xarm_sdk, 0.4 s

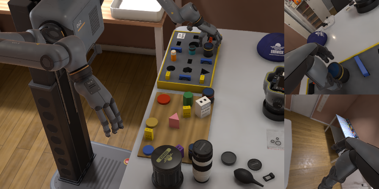R 421 -476 600, -1 0 -100, 87 -50 -1, 96, tips 17 -13 122, 29 106 123, 6 107 125, -18 107 121. L 484 559 115, 0 0 -100, -97 -26 0, 66, tips 17 -5 124, 27 -87 125, 6 -88 125, -13 -40 62. Base. Camera 894 -1243 1517, -30 66 -69, 93 35 -7
right.set_servo_cartesian([420.8, -476.4, 600.1, -179.6, 0.2, 60.2])
right.set_gripper_position(850)
right.move_thumb(16.9, -12.7, 121.9)
right.move_index(29.1, 106.0, 123.5)
right.move_middle(5.6, 107.0, 124.6)
right.move_ring(-18.0, 106.8, 121.1)
left.set_servo_cartesian([484.3, 558.7, 114.7, 179.8, 0.2, -74.8])
left.set_gripper_position(584)
left.move_thumb(17.1, -4.8, 123.7)
left.move_index(27.2, -87.0, 125.0)
left.move_middle(5.6, -87.5, 125.0)
left.move_ring(-13.2, -40.5, 61.6)
base.move(0.0, 0.0, 0.0)

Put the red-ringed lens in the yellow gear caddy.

right.set_servo_cartesian([420.4, -476.9, 600.1, -179.6, 0.2, 60.2])
left.set_servo_cartesian([495.9, 508.3, 143.6, 179.8, 0.2, -74.8])
left.set_gripper_position(599)
left.move_thumb(17.2, -4.4, 123.6)
left.move_index(27.3, -88.3, 124.9)
left.move_middle(5.6, -89.3, 124.9)
left.move_ring(-13.2, -40.5, 66.6)
